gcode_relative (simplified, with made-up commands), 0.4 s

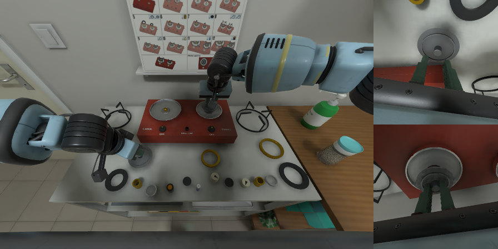R 649 -103 119, 34 -1 -94, 1 100 -1, 16. L 445 182 67, 32 -14 -94, 39 92 -1, 30. Base. Head 0 50. Camera 220 0 481, 64 0 -76, 0 -100 0

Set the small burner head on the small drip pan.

T1 G91 G1 X0.4 Y-0.6 Z-7.9 A0.0 B-0.1 C0.0 S0.4
